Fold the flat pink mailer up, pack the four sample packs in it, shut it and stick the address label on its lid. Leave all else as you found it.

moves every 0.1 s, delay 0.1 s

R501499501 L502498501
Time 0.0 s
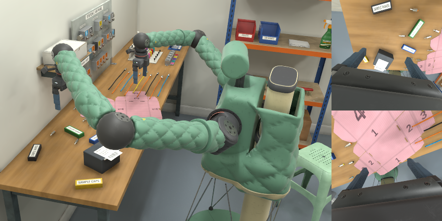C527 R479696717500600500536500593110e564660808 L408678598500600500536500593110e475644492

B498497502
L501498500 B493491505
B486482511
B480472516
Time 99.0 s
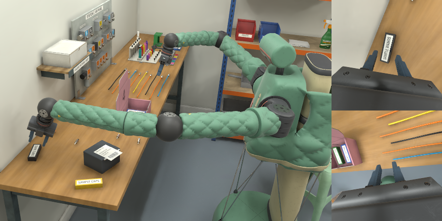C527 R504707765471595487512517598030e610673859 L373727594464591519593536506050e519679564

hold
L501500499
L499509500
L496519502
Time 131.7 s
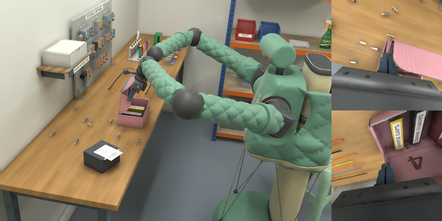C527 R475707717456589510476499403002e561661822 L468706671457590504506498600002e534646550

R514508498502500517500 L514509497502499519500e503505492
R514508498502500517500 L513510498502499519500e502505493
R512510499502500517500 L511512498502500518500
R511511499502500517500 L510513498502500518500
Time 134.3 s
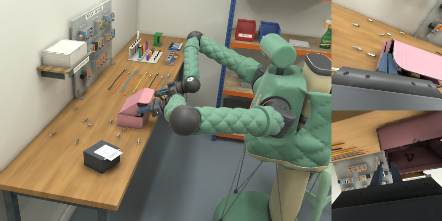C527 R502715714409538516484504401023e564666827 L479721670407536510508492599002e533660545

R517488498515492492505e507477499
R512487496515492493500e505478496
R505486494515492494507e502479492
R499486492515492494500e501478491
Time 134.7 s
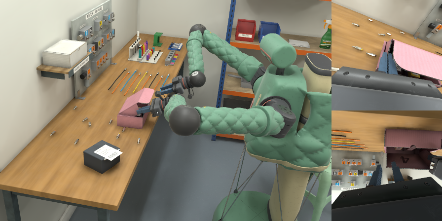C527 R509709713412545514498527404028e567654826 L479721670407536511508492599002e533660545

R495485490516491494507
R494483489516491495500
R493484490515491495504
R493487492515491495500
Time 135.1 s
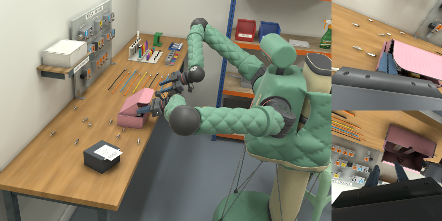C527 R507703709414549514514549414042e568643821 L479721670407536511508492599002e533660545

R492488493516491496500e500482490
R491493495516490496500e501485491
R489497497515490496500e501490494
R488499499514490496500e500493495
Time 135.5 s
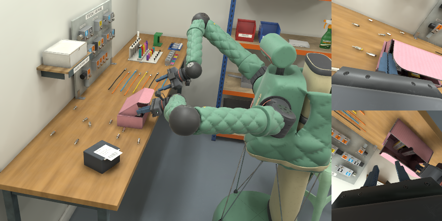C527 R503699706416552514529566431046e569635817 L479721670407536511508492599002e533660545

R488499499515490496500
R488499499515490496500
R488498499515490496500
R488499499515489496500
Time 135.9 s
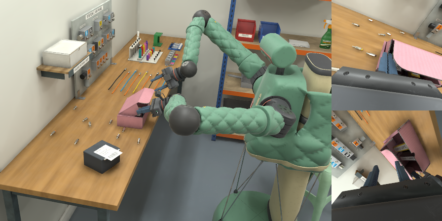C527 R497699705417555514543577453046e569630814 L479721670407536511508492599002e533660545

R488499499515489496500e499491491
R488498499515490497500
R490500499514491497500 L501499500500500500516
R493508500509494498500 L499499501499502500500
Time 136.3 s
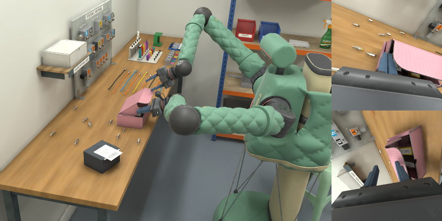C527 R491699705419557513554582479046e570625811 L479721670407536511508492599002e532660545

R496514500505497499500 L498499502498504501500
R499511500
L500498500499501500500
hold
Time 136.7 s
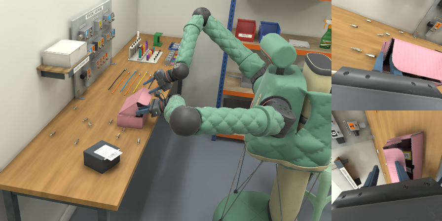C527 R489704705419557514557582491045e568626809 L478721670407536513512494599018e533660544

hold
hold
L501498501
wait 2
L511495499500501500503
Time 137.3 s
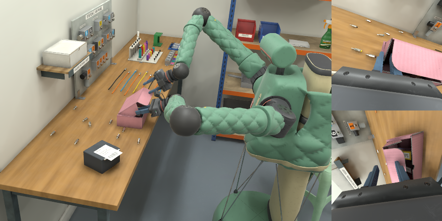C527 R489704705419557514556582491045e568626809 L478721670408536513512495599018e533659544

L522490497499502500500e505497496
L530485493497502499500e509490493
L532483489495502498495e513486488
L516484482492504495500e521485479
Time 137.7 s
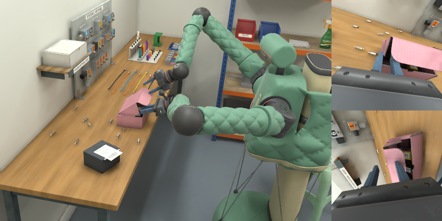C527 R489704705419557514557582491045e568626809 L486718668408537514514497599021e536657541

L497488475489506491490e528484473
L486490472487507489500e529485473
L485491475487507490500e524486480
L484491485487508490500
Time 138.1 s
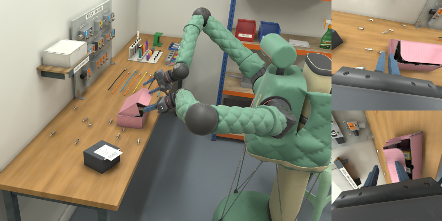C527 R489704705419557514557582491045e568626809 L487713658414549515523510597011e547649530

L484492496487509491497
L483492504487510491500
L483492508487510492500
L484492509487510492500e493479520
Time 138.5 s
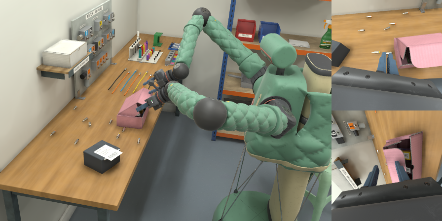C527 R489704705419557514557582490045e568626809 L479710654424563515538525589005e552641529

L484491508488510492495e493480521
L484491508488511492500e492483522
L484492509488511492500
L484494512489512492500
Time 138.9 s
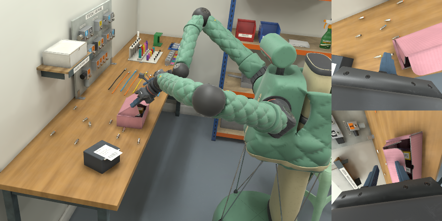C527 R489704705419557514557582490045e568626809 L472707658434574513555535576000e551632537

L486496517490513493500
L488500523491514494500
L489504528493515494500e478502529
L490506531495516493500e478505529
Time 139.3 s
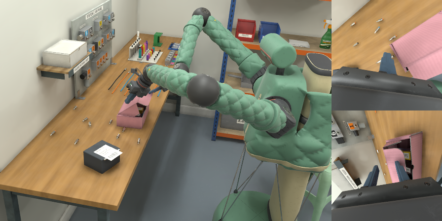C527 R489704705419557514557582490045e568626809 L465706665446583513572539557000e546629547

L490505531495516494500
L490506531495516494500
L491506530495516494500
L491506530495516494500e476515531
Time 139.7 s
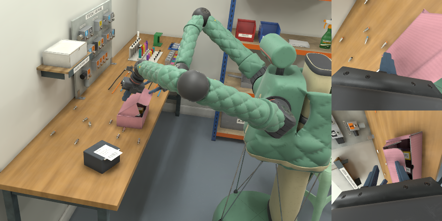C527 R489704705419557514557582490045e568626809 L460709679458589517587534535000e538631558

L491505531495516494500e476515534
L491505530495516494500e477518534
L491507530495517494500e477520536
L491509529495516494500e478521537
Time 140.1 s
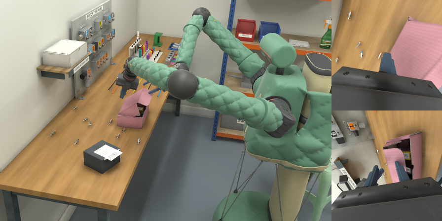C527 R489704705419557514556582490045e568626809 L456712692472594519596527509000e529636572

L492513529496514494500e478524538
L496524525497510495500e480527533
L500533519498506497500e482527528
L502532512499503498500e487523519
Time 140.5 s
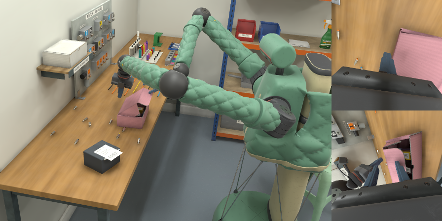C527 R489704705419557514557582490045e568626809 L453720705484597517598518487000e522643586

L503525507500501499500e490519513
L502514503
L502506501
hold
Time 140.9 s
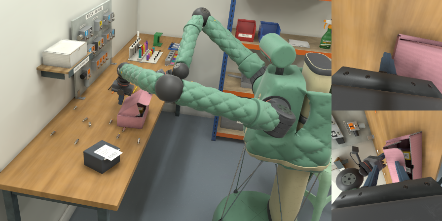C527 R489704705419557514557582490045e568626809 L453732709487598516598516484000e518649590

hold
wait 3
L500498499
hold
hold
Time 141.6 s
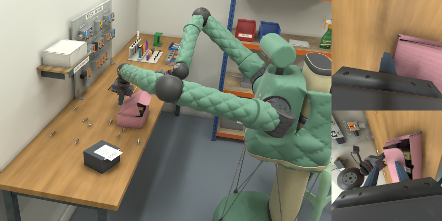C527 R489704705419557514556582490045e568626809 L453732709487598516597516484000e518649590

hold
L501500496500497498500
R500500500500499500500 L501501493500495496500
R494505501500497500500e497508503 L502501495500496496500
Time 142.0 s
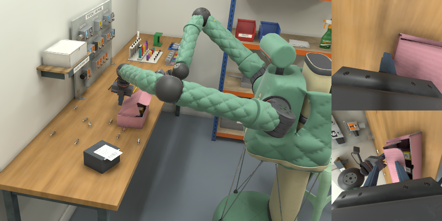C527 R489704705419557514556582490045e568626809 L453732708488598516598514487000e518649590

R489510502500495500500e496512505 L503500498
R490511501500496500500 L502500499499500499500
R493508500 L502499499
R494506500
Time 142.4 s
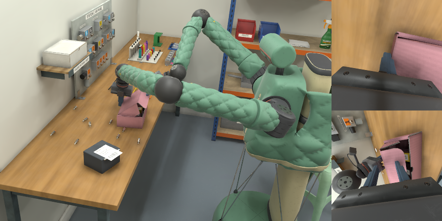C527 R485708706419558509557582493045e568628811 L453733707491599515599510490000e518650590

R495507500500500500494
R499516499
R502525499501500501490e485516495
R502523499e487513495
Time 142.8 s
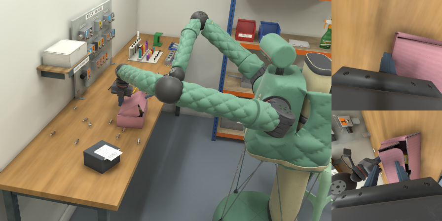C527 R484714706419558509558581493036e566632811 L453733707491599515599511490000e518650590

R501515499
R501508499
R503506500500501499496
R504506500499501496500
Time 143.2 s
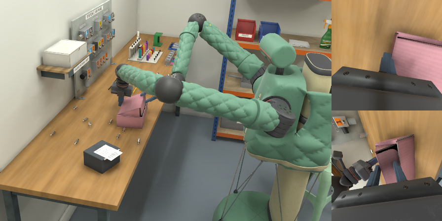C527 R485720706419557509557582494033e563635810 L453733707491599515599510490000e518650590

R504505499499500492503
R506505499499500487500
R507506499499500484509e500499499
R507506498498500483500e499500499
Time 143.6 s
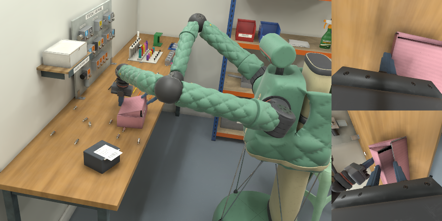C527 R487723706428569508569572493042e563635811 L454733707491599515599510489000e518650590

R507505498498500484500e498502499
R505503499499500489500e496505498
R503501499500500495500e496505498
hold
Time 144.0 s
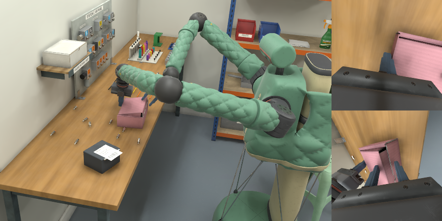C527 R489725705443582507581558491042e564634811 L454733707491599515599510489000e518650590

hold
hold
R503504499499500494503
R505509499499500489500
R504512499499500491500
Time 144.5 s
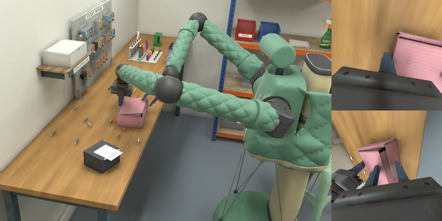C527 R489726705446584506583554491042e564634811 L454733707491599515599510489000e518650590

R502512499
R501508499500500498500
L501496499
L499485498501500501500
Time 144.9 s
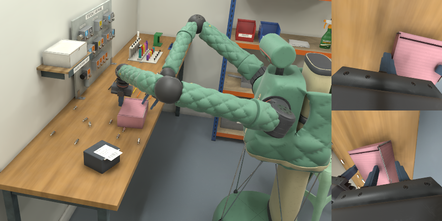C527 R490731705453588505588547490045e562637811 L454733707491599515599510489000e518650590

R501499499 L497472495501501503510e503493498
L498463484501502506506e508486487
L500463473502503508508e511488473
R501499499 L504474460503504510500e515492459
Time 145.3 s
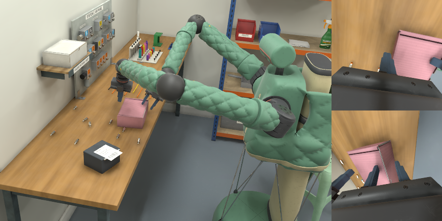C527 R490731705454589505588547490045e562637811 L452723704487598516598515488001e521645586

R501497499500500500496 L508489451502504511507e518498450
R500485499500500499500 L509495447502504511500e520503447
R498473500500500496486 L509496447503504511500e522506447
R491470504499500491500 L510495449503504511500e524508448
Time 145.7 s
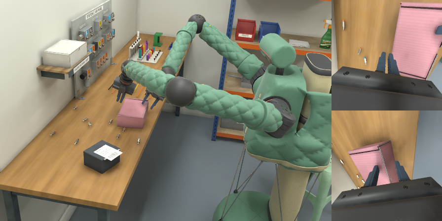C527 R490729705454589505588546490042e563636811 L454716684472594521593531483008e530641563

R482474508499500486488 L510495449502504511505e525511450
R473481511498500483500 L509496449502504511500e528514450
R468489512498500482489 L509496449502504511503e530517451
R468493513498500482500 L510496450502504511500e532520452
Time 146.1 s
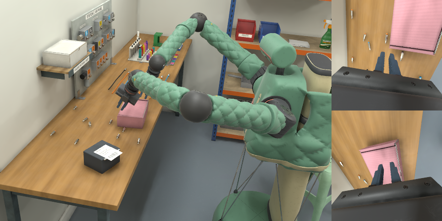C527 R483718708472596503595528489019e563635811 L458715661458587527585548479013e543644538

R468492514498500482494 L510495448502504512500e536521452
R474493511499500485500 L511495449502504511500e537524455
R481493508499500489500 L511494450502504511505e539527457
R491496506500500494500 L511494450503504511500e541529460
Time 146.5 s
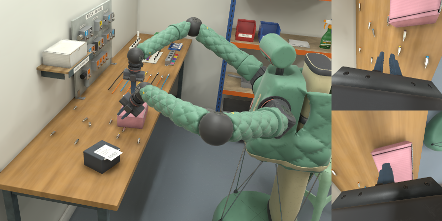C527 R469715713498600500599502489000e556641805 L461713638446577533574562476016e560652515

R498498503 L510495450502504511500e543531462
L510496450502504511500e544531466
L510498449502504511504
L510501450502503510500
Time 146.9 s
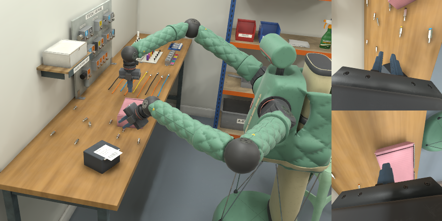C527 R466714714504600500599496489000e554642803 L465712616436566540561575475021e581666497

L509504450502503509500
L508506449502503509500
L508508450502503508504
L509509451501503507500
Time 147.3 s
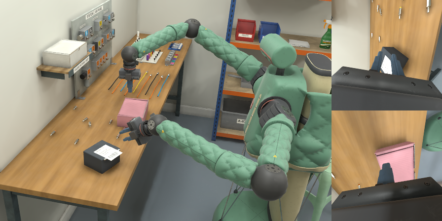C527 R466714714504600500599496489000e554642803 L468714593429554545548584475025e603682485

L509509452501502507500
L507508460501502506500
L505505471501502505500
L503502485
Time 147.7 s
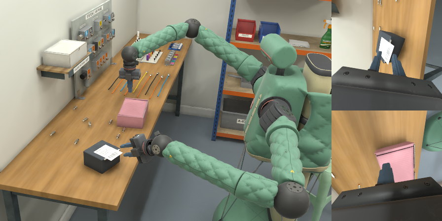C527 R466714714504600500599496489000e554642804 L471718572426546549539589475029e621693481

L502499495
hold
L501498501
hold
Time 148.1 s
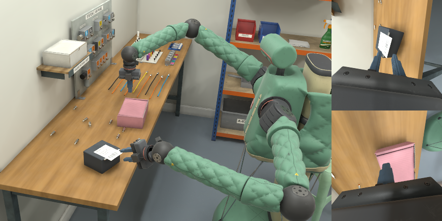C527 R466715715504600500599496489000e554642803 L472719568426544550537590475029e624695480

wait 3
R501499502 L501498502
R501499503 L501498503
hold
L501497502
